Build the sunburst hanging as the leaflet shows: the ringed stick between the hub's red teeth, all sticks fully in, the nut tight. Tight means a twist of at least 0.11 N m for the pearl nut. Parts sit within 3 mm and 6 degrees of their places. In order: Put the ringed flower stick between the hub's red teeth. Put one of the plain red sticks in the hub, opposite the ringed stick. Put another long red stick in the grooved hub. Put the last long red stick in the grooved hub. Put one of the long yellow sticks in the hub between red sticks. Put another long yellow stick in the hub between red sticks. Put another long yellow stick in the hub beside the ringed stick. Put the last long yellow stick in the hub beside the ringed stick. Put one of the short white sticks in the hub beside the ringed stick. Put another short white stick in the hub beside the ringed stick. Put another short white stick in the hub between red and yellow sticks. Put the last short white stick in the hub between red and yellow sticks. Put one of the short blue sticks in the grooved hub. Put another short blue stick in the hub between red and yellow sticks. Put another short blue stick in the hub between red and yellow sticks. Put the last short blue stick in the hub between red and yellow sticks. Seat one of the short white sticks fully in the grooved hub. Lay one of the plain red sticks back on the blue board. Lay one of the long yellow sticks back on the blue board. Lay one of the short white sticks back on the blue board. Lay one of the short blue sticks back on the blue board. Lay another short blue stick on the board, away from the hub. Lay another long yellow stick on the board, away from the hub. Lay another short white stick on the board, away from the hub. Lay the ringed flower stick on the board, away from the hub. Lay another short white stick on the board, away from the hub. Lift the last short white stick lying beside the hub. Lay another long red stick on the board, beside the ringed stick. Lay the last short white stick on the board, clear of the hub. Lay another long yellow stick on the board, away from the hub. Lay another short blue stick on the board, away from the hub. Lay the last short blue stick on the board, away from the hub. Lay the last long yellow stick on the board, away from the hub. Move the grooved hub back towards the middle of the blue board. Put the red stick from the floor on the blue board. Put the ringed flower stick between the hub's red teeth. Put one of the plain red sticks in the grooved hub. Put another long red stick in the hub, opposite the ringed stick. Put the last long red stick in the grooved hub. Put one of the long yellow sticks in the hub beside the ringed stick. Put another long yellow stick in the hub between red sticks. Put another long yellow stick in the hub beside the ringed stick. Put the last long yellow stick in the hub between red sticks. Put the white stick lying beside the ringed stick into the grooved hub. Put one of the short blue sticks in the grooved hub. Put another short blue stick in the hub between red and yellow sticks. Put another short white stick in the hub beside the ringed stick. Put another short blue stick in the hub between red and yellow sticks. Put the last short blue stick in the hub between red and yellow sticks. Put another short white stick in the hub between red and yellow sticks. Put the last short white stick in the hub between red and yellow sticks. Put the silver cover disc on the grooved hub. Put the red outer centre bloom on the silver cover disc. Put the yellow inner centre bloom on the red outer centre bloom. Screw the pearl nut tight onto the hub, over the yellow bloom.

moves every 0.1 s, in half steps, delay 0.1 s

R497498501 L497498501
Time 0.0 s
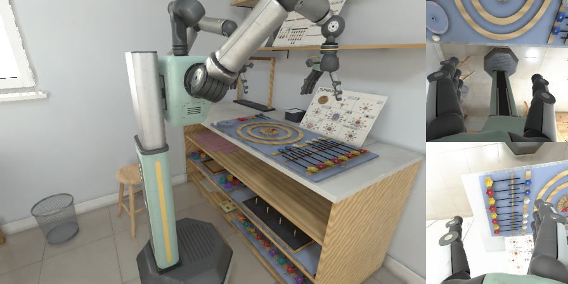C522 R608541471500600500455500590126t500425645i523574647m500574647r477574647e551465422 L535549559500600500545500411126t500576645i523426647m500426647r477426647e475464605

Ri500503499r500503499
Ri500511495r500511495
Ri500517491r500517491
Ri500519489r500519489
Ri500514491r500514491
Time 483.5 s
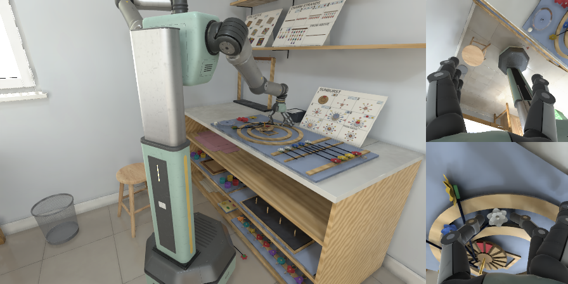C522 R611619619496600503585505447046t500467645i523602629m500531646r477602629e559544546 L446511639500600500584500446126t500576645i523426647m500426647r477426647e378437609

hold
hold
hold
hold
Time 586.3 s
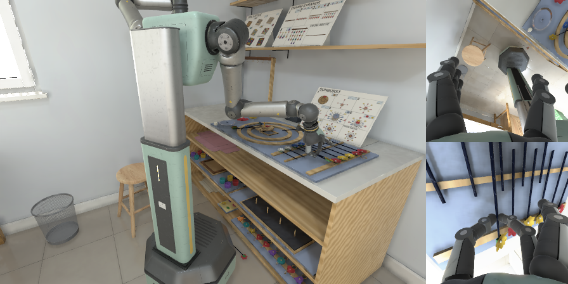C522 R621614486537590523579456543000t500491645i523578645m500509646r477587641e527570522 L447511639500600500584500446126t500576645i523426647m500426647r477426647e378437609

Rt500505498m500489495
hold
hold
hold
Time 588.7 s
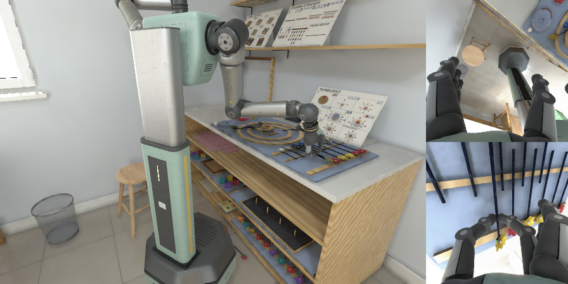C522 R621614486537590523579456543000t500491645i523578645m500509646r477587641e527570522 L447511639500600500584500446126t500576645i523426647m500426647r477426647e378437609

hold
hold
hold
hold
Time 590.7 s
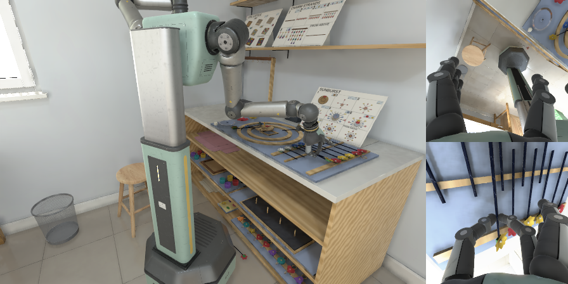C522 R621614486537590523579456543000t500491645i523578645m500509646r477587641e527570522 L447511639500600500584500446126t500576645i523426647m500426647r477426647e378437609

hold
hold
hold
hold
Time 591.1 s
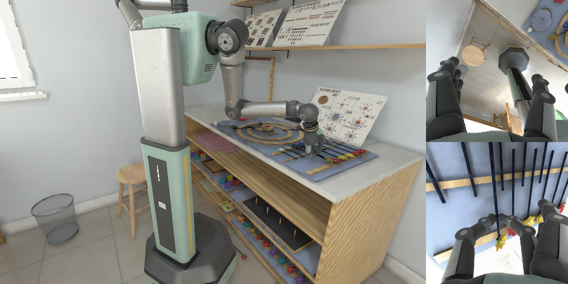C522 R621614486537590523579456543000t500491645i523578645m500509646r477587641e527570522 L447511639500600500584500446126t500576645i523426647m500426647r477426647e378437609

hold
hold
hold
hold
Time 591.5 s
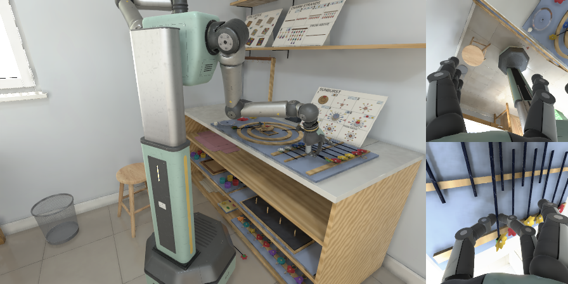C522 R621614486537590523579456543000t500491645i523578645m500509646r477587641e527570522 L447511639500600500584500446126t500576645i523426647m500426647r477426647e378437609

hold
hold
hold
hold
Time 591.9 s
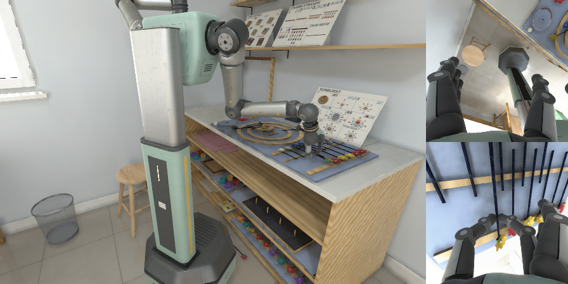C522 R621614486537590523579456543000t500491645i523578645m500509646r477587641e527570522 L447511639500600500584500446126t500576645i523426647m500426647r477426647e378437609

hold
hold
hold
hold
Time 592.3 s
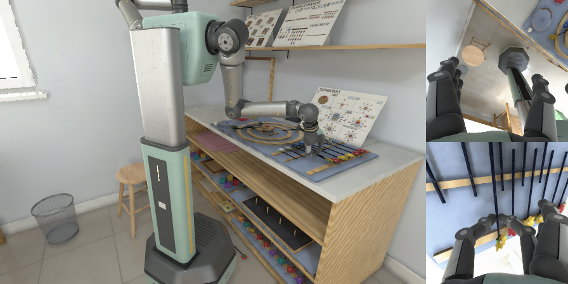C522 R621614486537590523579456543000t500491645i523578645m500509646r477587641e527570522 L447511639500600500584500446126t500576645i523426647m500426647r477426647e378437609

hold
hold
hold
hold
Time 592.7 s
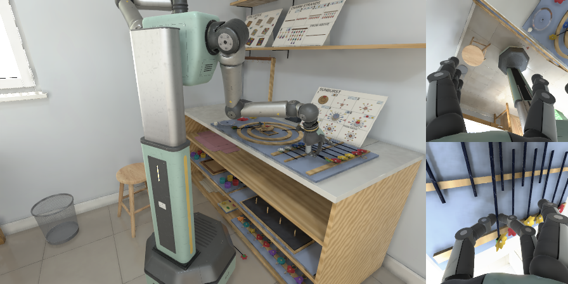C522 R621614486537590523579456543000t500491645i523578645m500509646r477587641e527570522 L447511639500600500584500446126t500576645i523426647m500426647r477426647e378437609

R501508497499502498500
R501516497499504498500
R500518500
R499516498
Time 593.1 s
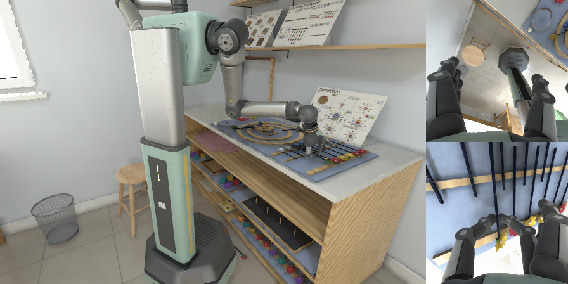C522 R621616486538590522580456541000t500491645i523578645m500509646r477587641e528569525 L447511639500600500584500446126t500576645i523426647m500426647r477426647e378437609

R500510500498500501500
hold
R498502496
hold
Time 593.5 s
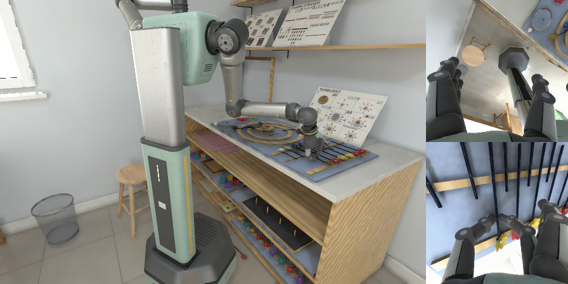C522 R621618486538590521580457542000t500491645i523578645m500509646r477587641e528569525 L447511639500600500584500446126t500576645i523426647m500426647r477426647e378437609

hold
hold
hold
hold
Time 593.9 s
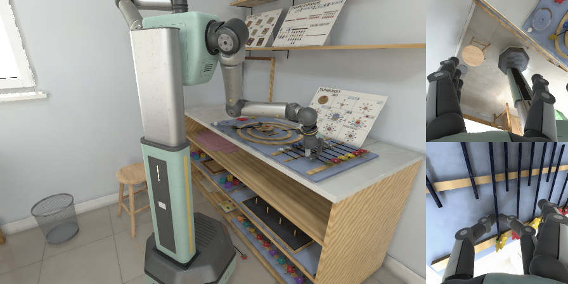C522 R621618486538590521580457542000t500491645i523578645m500509646r477587641e528569526 L447511639500600500584500446126t500576645i523426647m500426647r477426647e378437609

Rt500503499m500494498
Rt500499500m500499500
Rm500501500
Rt500499500
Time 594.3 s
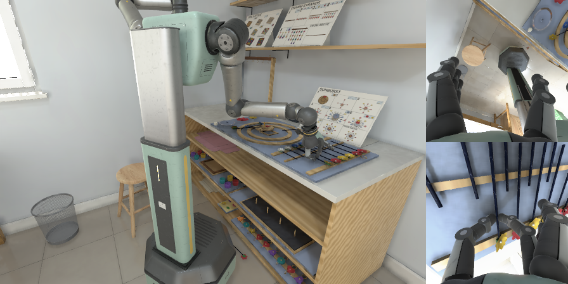C522 R621618486538590521580457542002t500489645i523578645m500509647r477587641e528569526 L447511639500600500584500446126t500576645i523426647m500426647r477426647e378437609

Rt500499500m500501500
Rt500498500i500502499m500501500r500501499
Rt500495500m500505500
Rm500504500
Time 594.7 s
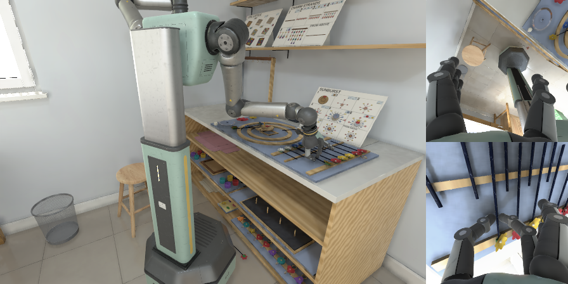C522 R621618486538590521580457542006t500487645i523579644m500511647r477587641e528569526 L447511639500600500584500446126t500576645i523426647m500426647r477426647e378437609

Ri500510495r500507495
Ri500515491r500510493
Ri500514492
Rt500499500
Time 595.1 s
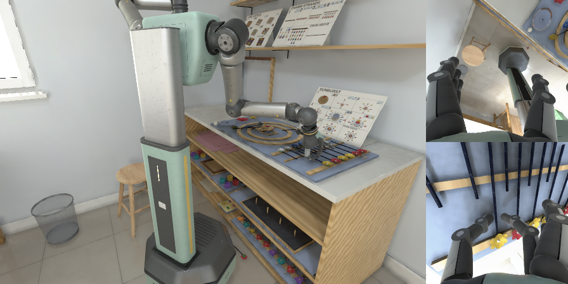C522 R621618486538590521580457542012t500485645i523589639m500514647r477594636e528569526 L447511639500600500584500446126t500576645i523426647m500426647r477426647e378437609

R501498497
R501494497t500499500r500501499
R502484499499500503500i500502498r500502498
R502476499496500506500i500505496r500504497
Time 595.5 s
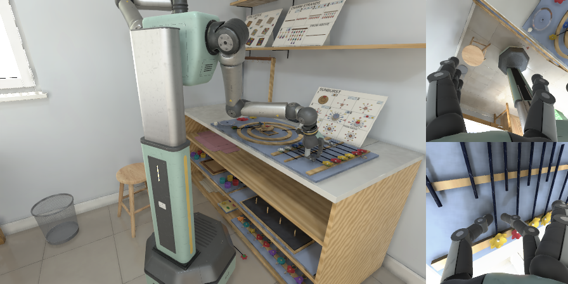C522 R621617486538590521580457541013t500484645i523595635m500514647r477597634e527570523 L447511639500600500584500446126t500576645i523426647m500426647r477426647e378437609

R504468503493500513500i500506495r500504496
R505464513489500522500i500505496r500504497
R501470524487500527500i500503497e508520345
R501478529488500529500i500502498e535502376
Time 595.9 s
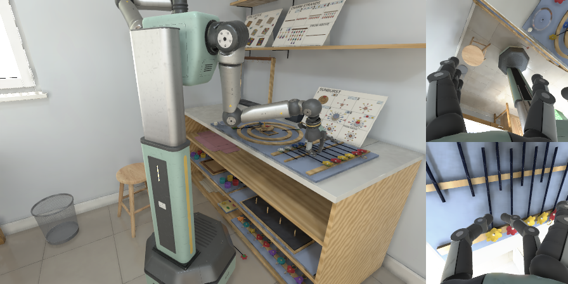C522 R621610488526596513585471544013t500484645i523601631m500514647r477602630e524576493 L446511639500600500584500446126t500576645i523426647m500426647r477426647e378437609

R502482526489500523500e545494421
R502488517492500515500
R500494509497500508500
hold
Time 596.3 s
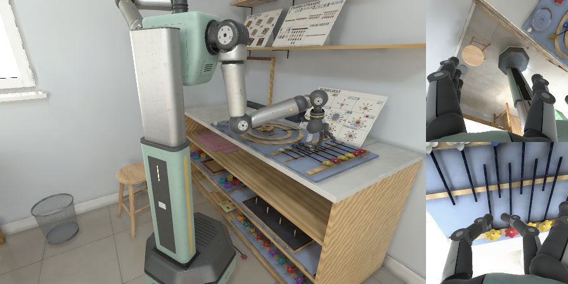C522 R621608493511599505588488546013t500484645i523602629m500514647r477602629e531575481 L447511639500600500584500446126t500576645i523426647m500426647r477426647e379437610

hold
hold
hold
hold
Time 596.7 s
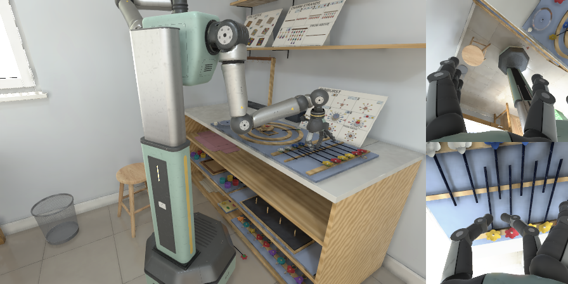C522 R621607493511599506588488546013t500484645i523602629m500514647r477602629e531575481 L446511639500600500584500446126t500576645i523426647m500426647r477426647e378437609

hold
R499498498
hold
hold
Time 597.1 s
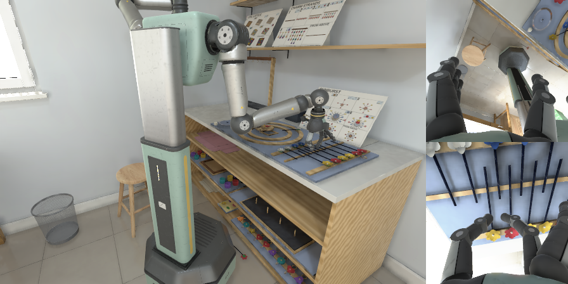C522 R621607493511599506588488546013t500484645i523602629m500514647r477602629e531575481 L447511639500600500584500446126t500576645i523426647m500426647r477426647e378437609

hold
hold
hold
hold
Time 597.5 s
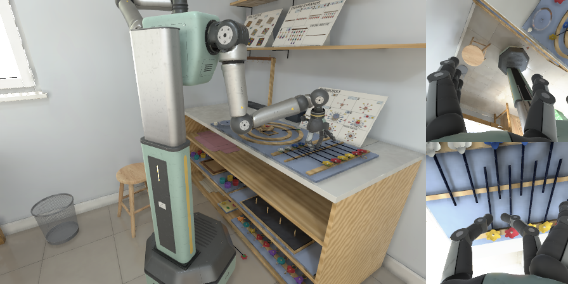C522 R621607493511599506588488546013t500484645i523602629m500514647r477602629e531575481 L447511639500600500584500446126t500576645i523426647m500426647r477426647e379437609

hold
hold
hold
hold
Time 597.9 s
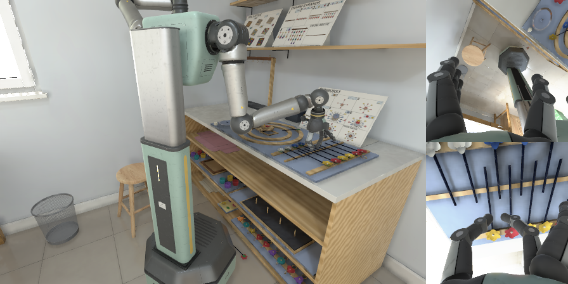C522 R621607493511599506588488546013t500484645i523602629m500514647r477602629e531575481 L447511639500600500584500446126t500576645i523426647m500426647r477426647e379437609

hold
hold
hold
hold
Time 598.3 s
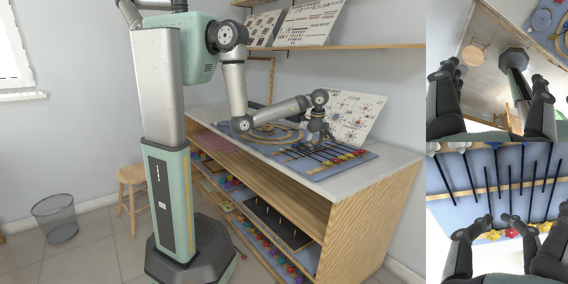C522 R621607493511599506588488546013t500484645i523602629m500514647r477602629e531575481 L447511639500600500584500446126t500576645i523426647m500426647r477426647e379437609

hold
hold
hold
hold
